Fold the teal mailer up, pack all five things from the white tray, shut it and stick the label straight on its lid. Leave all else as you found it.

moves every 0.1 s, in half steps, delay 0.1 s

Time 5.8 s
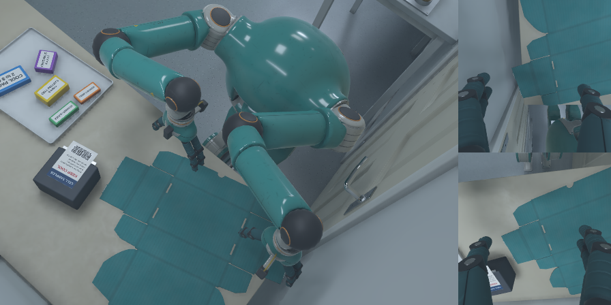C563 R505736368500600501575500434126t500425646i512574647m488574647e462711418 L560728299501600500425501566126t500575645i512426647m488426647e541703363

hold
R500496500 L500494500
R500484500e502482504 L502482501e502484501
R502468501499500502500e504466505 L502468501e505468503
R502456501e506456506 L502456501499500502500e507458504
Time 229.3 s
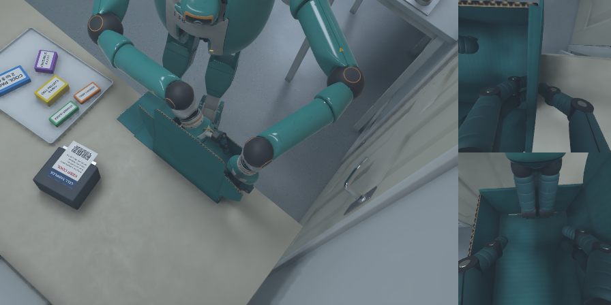C563 R533765372548579462438500421082t500450646i512549647m488549647e453728447 L548771358493600505578509438003t500511643i512491645m488491644e608702403

hold
Rt500497500i500503500m500503500
Rt500488500i500511500m500511500
Rt500487500i500512500m500512500
hold
Rt500496500
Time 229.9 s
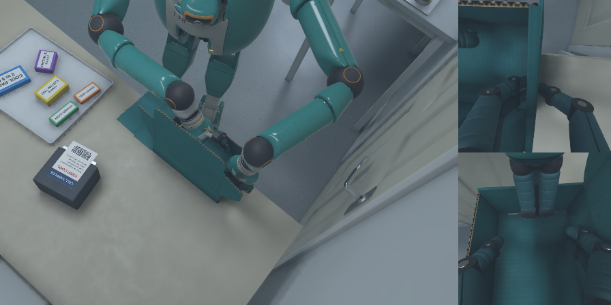C563 R534765372549579462438500421101t500439646i512558647m488558647e453728447 L548771358493600505578509438003t500511643i512491645m488491644e608703403

Ri500504499m500504499
hold
Ri500504499m500504499
hold
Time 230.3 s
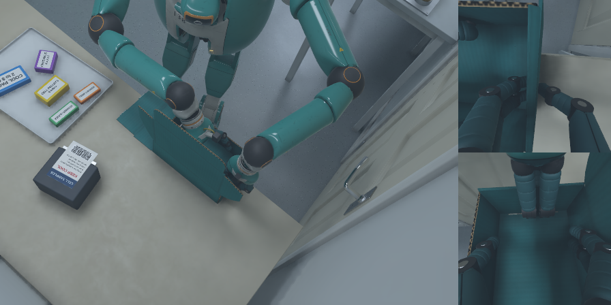C563 R534765372549579462438500421106t500437646i512560647m488560647e453728447 L548771358493600505578509438003t500511643i512491645m488491644e608703403

hold
Ri500503499m500503500
hold
Ri500504499
Rm500503499
hold
Rt500496500i500507499m500506499
R498502499t500493499i500510498m500509498
R500502500t500492499i500511498m500509498
Rt500492498m500509498
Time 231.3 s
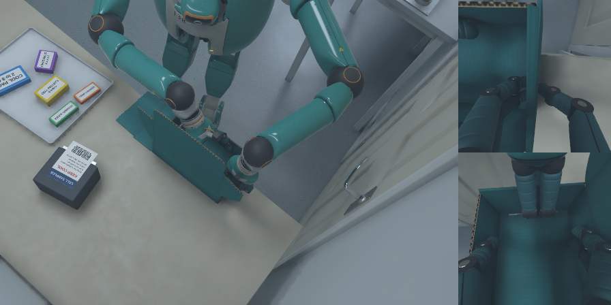C563 R534765372549579462438500421112t500436647i512565648m488565648e453728447 L548771358493600505578509438003t500511643i512491645m488491644e608702403

Rt500491498i500510498m500509498
Rt500491497i500510497m500509498
Rt500490497
Rt500489496m500509497
Rt500488496i500510496
Rt500484494i500513495m500512496
Rt500481494i500516495m500515496
Ri500518494m500516495
Rt500483495i500518494m500516495
Rt500484494i500518493m500516493
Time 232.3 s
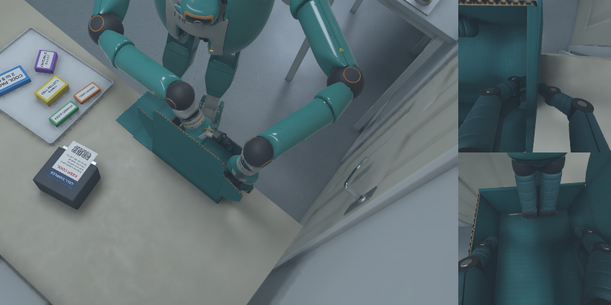C563 R534765372549579462438500421116t500434648i512567648m488568649e453728447 L548771358493600505578509438003t500511643i512491645m488491644e608703403

Ri500519492m500517492
Rt500483493m500517492
Ri500520491m500518492
Ri500521491m500519492
Rt500482492i500521490m500520491
Ri500522490
Rt500481492i500522489m500520490
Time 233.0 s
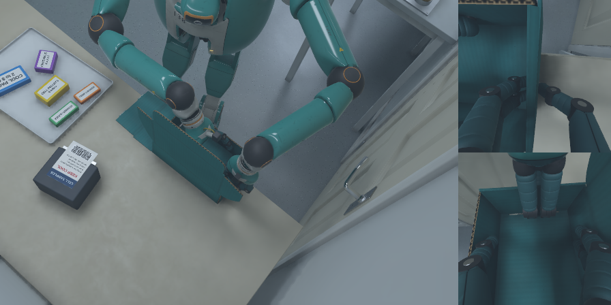C563 R534765372549578462438500421116t500435648i512568648m488568648e453728447 L548771358493600505578509438003t500511643i512491645m488491644e608703403

Ri500523489m500521490
Rt500479491i500525488m500523489
R498502496t500481492i500526487m500524488
Rt500481493i500527487m500525488
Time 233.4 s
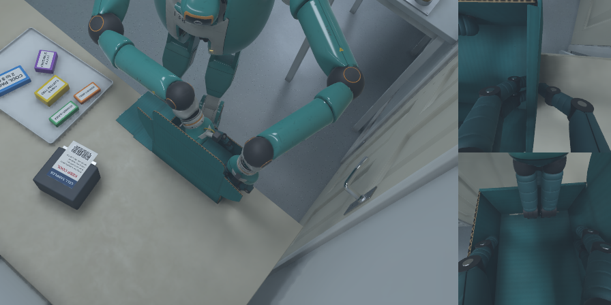C563 R534765372549578462439500421118t500434647i512569648m488569648e453728447 L548771358493600505578509438003t500511643i512491645m488491644e608703403

R496502495t500482493i500527486m500526488
Ri500528486 Lt500488496i500515493m500517491
Rt500480492i500527485m500526487
Ri500527485m500526486
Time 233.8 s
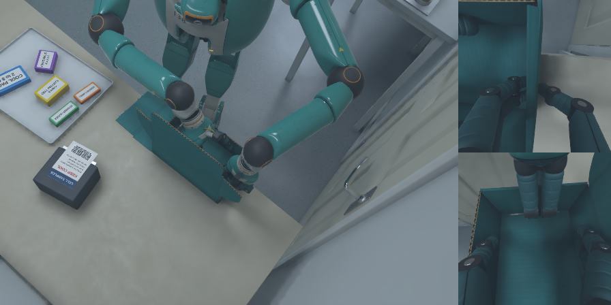C563 R534765372549579463439501421119t500435648i512572648m488571648e453728447 L547771358493600505578509438004t500512643i512491645m488491644e608703403

Ri500527484m500526485
Ri500528482 L503510502
Rt500487495i500515490m500514492
Rt500504497i500495496m500495497
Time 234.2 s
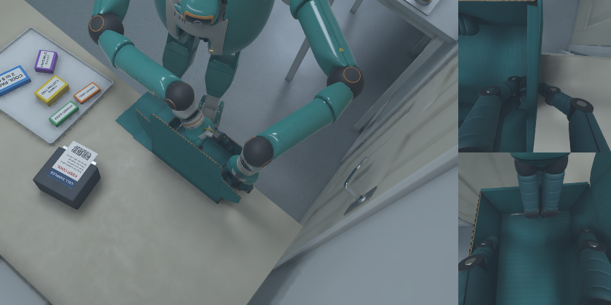C563 R534765372550578463439501421119t500436648i512571649m488572648e453728447 L547771358493600505578509438004t500512644i512491645m488491644e608703403

Rt500506497i500492497m500492498
Rt500507498i500492498m500490499
Rt500506499i500489500m500488500
Rt500505500i500488500m500488500
